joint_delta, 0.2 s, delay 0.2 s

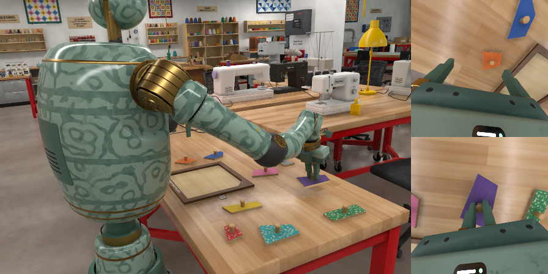R joints 52 26 -36 64 70 -101 45, 609 -296 66, 21 0 -98, 6 -100 1, 16. L joints 53 -23 47 96 6 -143 6, 485 336 135, 1 0 -100, 0 -100 0, 110. Torso joints 349. Base. Camera -330 -869 547, 60 75 -29, 77 -64 -5

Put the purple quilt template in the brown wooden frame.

R406547468769608399434484 L500500500500500500500500
